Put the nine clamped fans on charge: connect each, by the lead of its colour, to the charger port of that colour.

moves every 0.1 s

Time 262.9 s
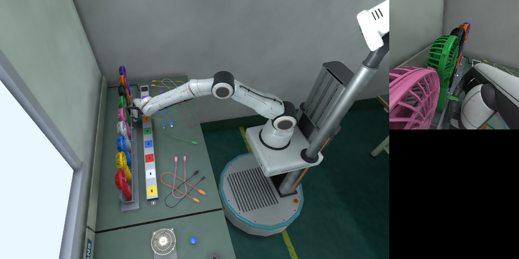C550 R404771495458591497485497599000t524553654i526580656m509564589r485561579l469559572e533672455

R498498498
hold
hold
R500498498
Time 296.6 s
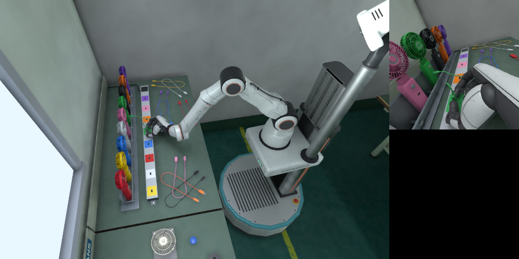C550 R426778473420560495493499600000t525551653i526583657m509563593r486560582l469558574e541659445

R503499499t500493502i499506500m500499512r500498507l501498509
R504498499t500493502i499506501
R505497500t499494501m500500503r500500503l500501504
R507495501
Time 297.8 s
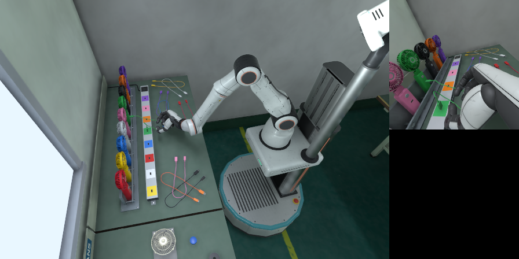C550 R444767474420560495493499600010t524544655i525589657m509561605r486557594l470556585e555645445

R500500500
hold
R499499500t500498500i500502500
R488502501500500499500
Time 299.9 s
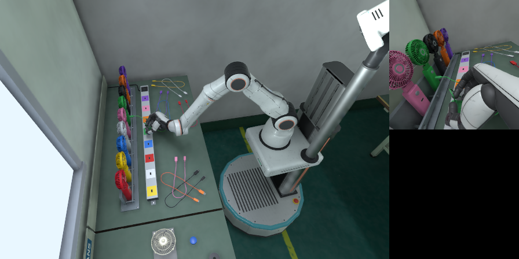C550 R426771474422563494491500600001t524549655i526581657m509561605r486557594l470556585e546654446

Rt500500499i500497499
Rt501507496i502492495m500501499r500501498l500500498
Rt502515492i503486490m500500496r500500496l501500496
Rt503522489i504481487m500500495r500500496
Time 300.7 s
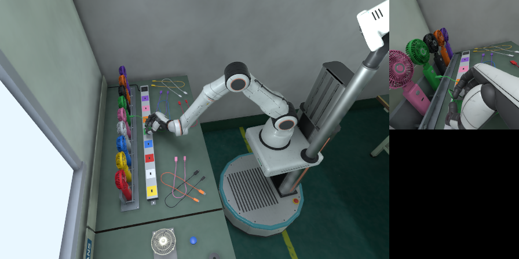C550 R426772474423563493491500600000t524549655i528579658m509562597r486557587l470557578e546654446

R500500500m500500496r500501496l500501497
R501501501t503522488m500500496r500501496l500501497
R501503501m500500496r499501496l500501497
R501504501
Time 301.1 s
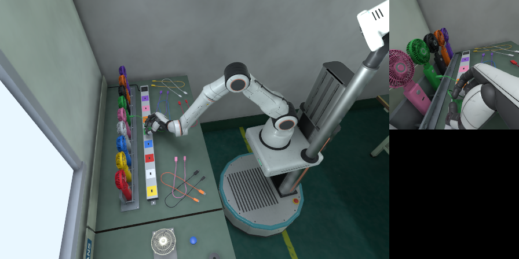C550 R426772473422563493491500600000t524549655i528579658m509562592r486558582l470558575e545654446

R501505500i502480487m500502498r499502498l500501498
R501506500
R502507500
R502508500t504522488m500501499r500502499
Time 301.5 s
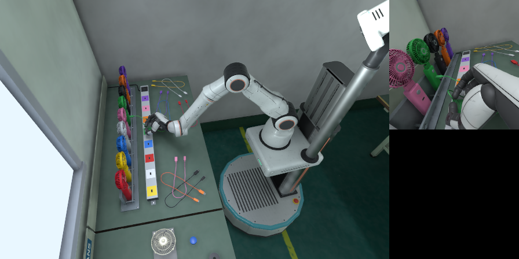C550 R426772474422562494491500600002t524549655i526579658m509564590r486559580l469559572e545655446

R502508500
R502509500
R502510500
R502510500
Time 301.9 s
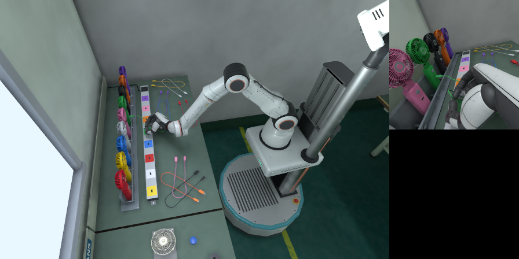C550 R426773474422562494492499600000t528555652i526578657m509564589r486561579l469559572e544655446

R502509498t499515493i504480488
R502509498
hold
hold
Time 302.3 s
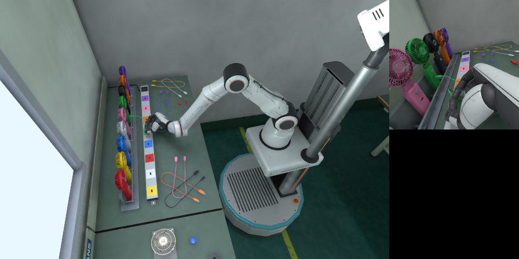C550 R426773474422562494492499600000t529555651i526578657m509564589r486561579l469559572e544655446

R502506498t498513494i503483489m500499501r500500501l500500501
R502504498t497504498i501493494m500498507r500497504l501499502
R501503498t496493502i499506498m500496512r500497507l501497506
R502503500t496488504i497514502m500499510r500497512l501497510
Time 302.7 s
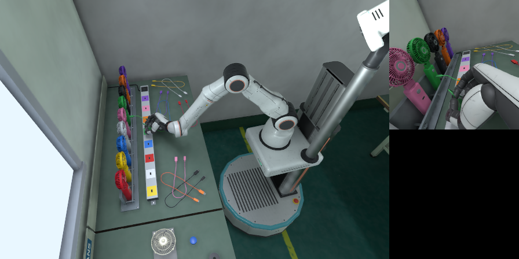C550 R425773473422563494491499600000t526553652i527578653m509561598r486558585l469557577e545655445

R504504501t497487505i497515503
R505502501i497512503m499501506
R506497501t499498501i498503501r500500503l500500502
R509495500i500498500m500500503l501499502
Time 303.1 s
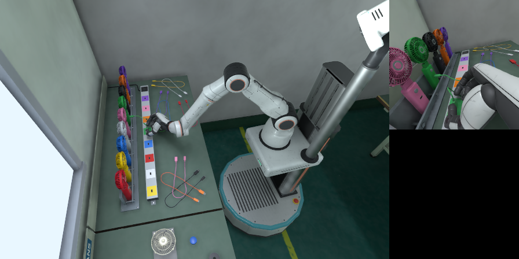C550 R428773474422563494491500600012t524544655i524592657m509561605r486557593l469556584e545655446

R512493501m500500501r500500501
R514489501
R520487502
R524483502
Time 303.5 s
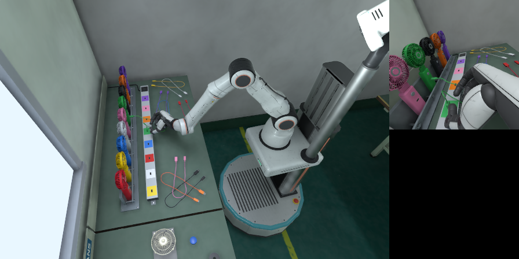C550 R435768474422563494492500600010t524544655i525589657m509561605r486557594l470555585e550649446

R527481502
R526482501
R517489501
hold
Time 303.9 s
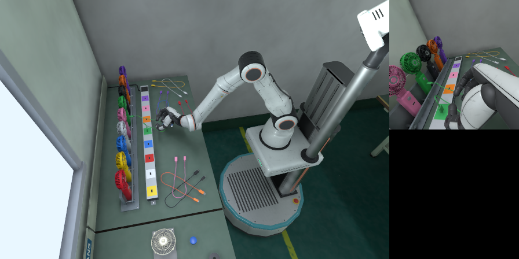C550 R444762475422563494492500600010t524544655i525589657m509561605r486557594l470555585e559642446

hold
hold
R504490506t500501499
R508482513t501501499i501497499m500501499r500500499l500500499
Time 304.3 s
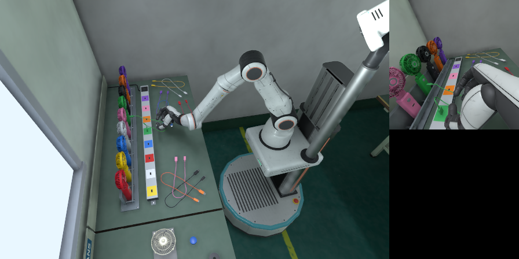C550 R444760477422563494492500600009t524545655i525589657m509561605r486557594l470555585e560641447

R514481526499502499500i500499500m500501500l500501500
R518487536498505496500t500501499i500497498l500500499
R520492542497509493500t500500501i499500500m500500501l500500501
R522496543497513491500t500500501
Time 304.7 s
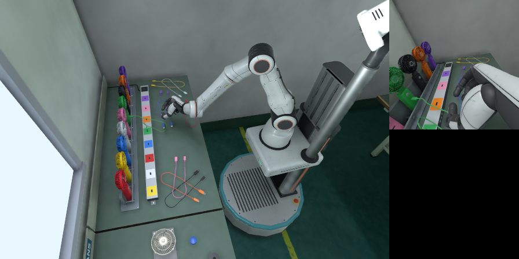C550 R452755493427568499501504600008t524546654i525588656m509562605r486557593l470555585e568636451

R522499542497514490500r500500501
R522501542497515489500
R521503542496515489500
R521505543496515489500
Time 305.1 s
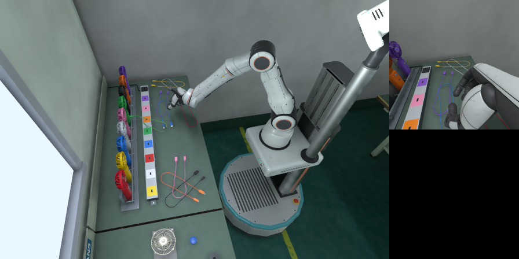C550 R461756510437577508521507598008t525545655i525588657m509562605r486557594l470555585e570636455

R522507544496515489500
R522509544496515488500
R522509543497515488500
R522511543497516488500
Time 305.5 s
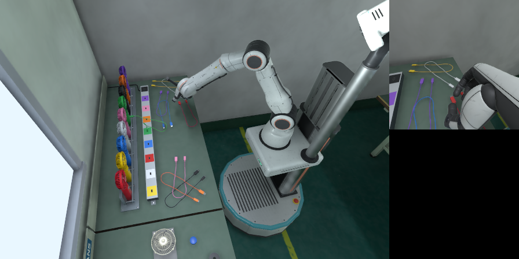C550 R472761532456588516546507589008t525545655i525588657m509562605r486557594l470555585e566639462

R522513543497516489500
R521515542496515489500
R521517542496514489500
R520519542497513490500
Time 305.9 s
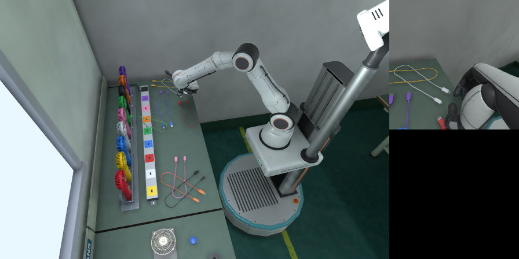C550 R482769551475595517565504576008t525545655i525588657m509562605r486557594l470555585e557648472

R518521535499509493500
R515522528500505496500
R510521518
R506517510
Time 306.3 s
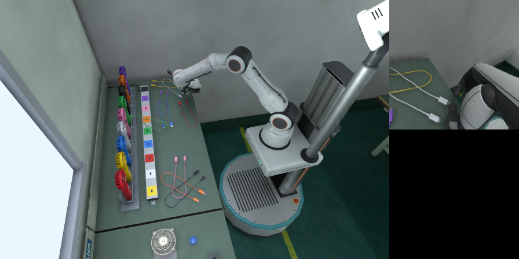C550 R487778563481597517570501572008t525545655i525588657m509562605r486557594l470555585e552657481

R503509503
hold
hold
hold
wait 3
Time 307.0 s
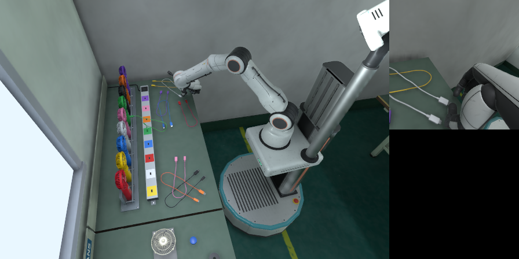C550 R487780563481596518570500572008t525545655i525588657m509562605r486557594l470555585e552658482

hold
R496501503500501501500
R491504507
R490505510499501501500
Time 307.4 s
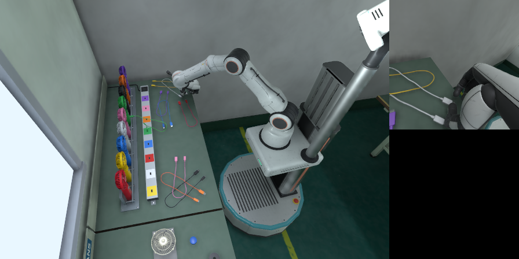C550 R484782565480596518571501571008t525545655i525588657m509562605r486557594l470555585e550660483

R491505510
R493507507
R496510504
R499508501
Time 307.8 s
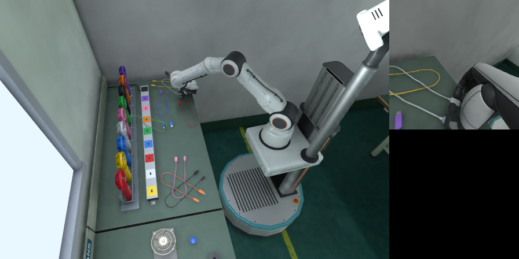C550 R482786568480597517571502570008t525545655i525588657m509562605r486557594l470555585e548666485

R501503501
R506501504
R511500508
R509499507503500497500
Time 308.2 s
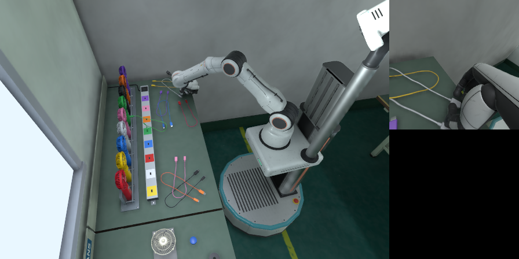C550 R484786571481596518571501570008t525545655i525588657m509562605r486557594l470555585e548666486

R504500503505500495500
R501500500504500496500
hold
hold
Rt499503500i500497500
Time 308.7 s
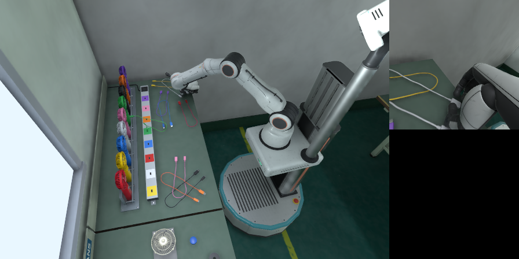C550 R485786571485596522571495571008t525546655i525588657m509562605r486557594l470555585e547668486

Rt500505500i501495500
Ri501495500
Rt500503500i501495500
Rt500498500i500499499
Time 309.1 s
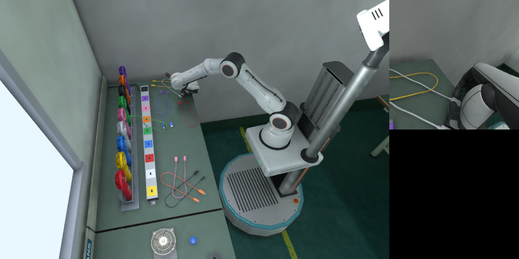C550 R485786572485596522571495571002t525549655i526584657m509562605r486557594l470555585e547668486

Rt500500499i500498498m500500498r500501498l500500498
Rm500500496r500500496l501500496
R501496499t500501500m500500495r500500496
R501491499i500498500m500500495r500500496l501501496
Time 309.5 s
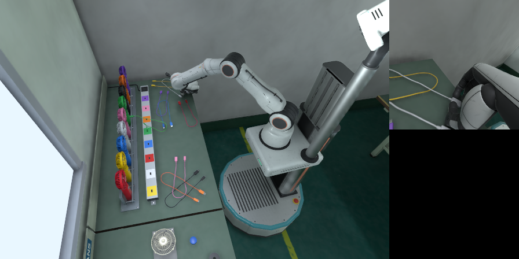C550 R485786572485596522571495570003t525549654i526583656m509562602r486557591l470555582e547668486

R501486499m500500496r500501496
R500483499t500502499m500500497l500501497
R497480499r499501498
R492477498500499500500t500503499
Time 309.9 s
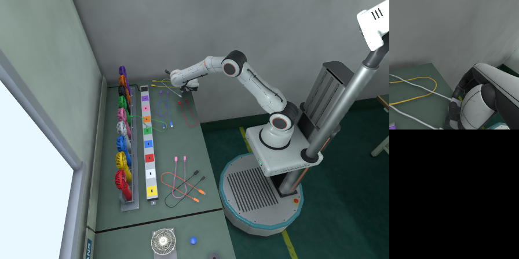C550 R484779571485596522571495571002t525549654i526582656m509562597r486558587l470557578e548665485

R483476495500495499500
R475477493500490498500
R469480492500486499500
R468485492499484499500
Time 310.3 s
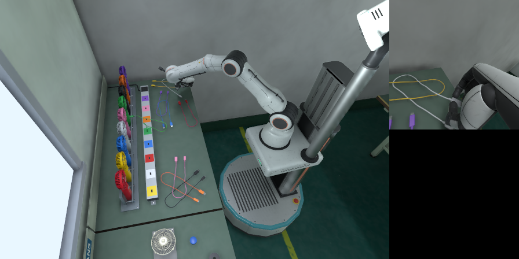C550 R476771569484597520563494578002t525549654i526582657m509562597r486558587l470557578e548663482

R468488493499483498500
R467491492500483498500
R466493492500482499500
R467495492500483499500
